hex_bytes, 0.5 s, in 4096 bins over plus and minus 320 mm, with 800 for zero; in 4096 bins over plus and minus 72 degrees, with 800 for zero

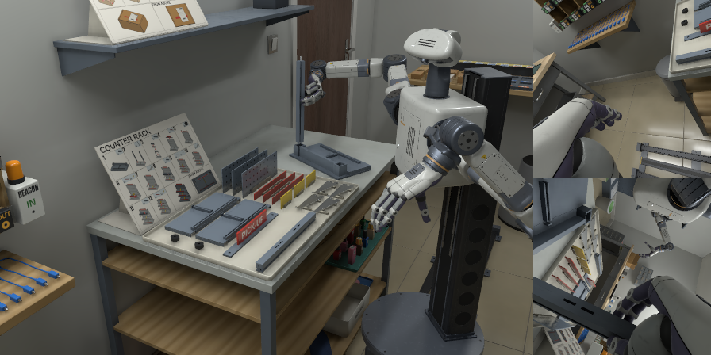R 132 551 2029, -77 34 -54, 58 3 -82, 16, tips 16 32 124, 23 63 125, 5 62 125, -10 43 56, -21 38 54. L 288 545 999, 0 100 0, 99 0 14, 96, tips 15 12 123, 21 -106 124, 4 -106 125, -13 -107 122, -28 -104 102. Base. Camera 791, -1 40 92, 100 2 0

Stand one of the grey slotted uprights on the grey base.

82E7F380380C809818FD1800800800800800800800800800800800800800800800800800800800800800000800800800800800800800800800800800800800800800800800800
